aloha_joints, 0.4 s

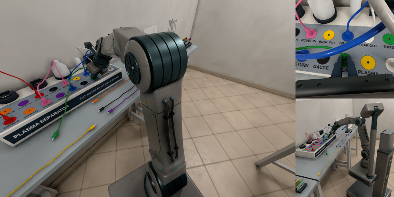R joints 3 11 7 97 29 40 -49, 629 106 104, 52 37 -77, 57 -82 -1, 11. Torso joints 284. Base. Camera -4 110 451, 64 -35 -69, -49 -87 0
[0.058, 0.193, 0.127, 1.701, 0.511, 0.705, -0.847, 0.10, 0.284, 0.000, 0.000, 0.000]

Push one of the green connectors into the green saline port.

[0.058, 0.195, 0.127, 1.705, 0.512, 0.700, -0.850, 0.24, 0.285, 0.000, 0.000, 0.000]
